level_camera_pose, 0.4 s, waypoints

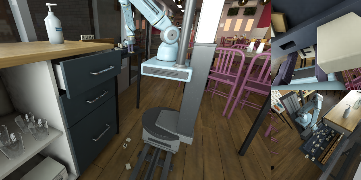R -28 162 1220, 8 99 -6, 55 1 83, 37. Base. Camera 982, 1 42 91, 100 -3 0
R493540555508599494555501583037 B500500500

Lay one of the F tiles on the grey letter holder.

R493542555508599494555501583024
